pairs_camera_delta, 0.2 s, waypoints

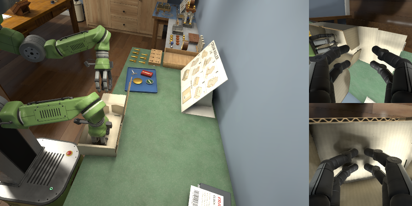R -234 147 749, -11 55 83, 5 -83 55, 10, tips 19 -11 146, 18 15 147, -18 15 146, -18 -13 146. L -253 -73 842, 1 98 20, -1 -20 98, 44, tips 18 30 146, 18 -30 146, -18 -30 146, -18 30 147. Base. Camera 1495, 12 -70 -70

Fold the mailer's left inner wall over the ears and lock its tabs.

R: position x=-2 y=+9 z=+5 rotation rx=-0.1 ry=-0.2 rz=+0.2 grip=+16 thumb thumb_x=-1 thumb_y=-16 thumb_z=+5 index index_x=+0 index_y=+0 index_z=-1 middle middle_x=+0 middle_y=+0 middle_z=+0 ring ring_x=+0 ring_y=-12 ring_z=+3 | L: position x=-38 y=-31 z=+80 rotation rx=-23.4 ry=+1.5 rz=-6.4 grip=+5 thumb thumb_x=+0 thumb_y=+3 thumb_z=+0 index index_x=+0 index_y=-2 index_z=+0 middle middle_x=+0 middle_y=-2 middle_z=+0 ring ring_x=+0 ring_y=+2 ring_z=+0 | base forward=+0 left=+0 turn_left=-0.1
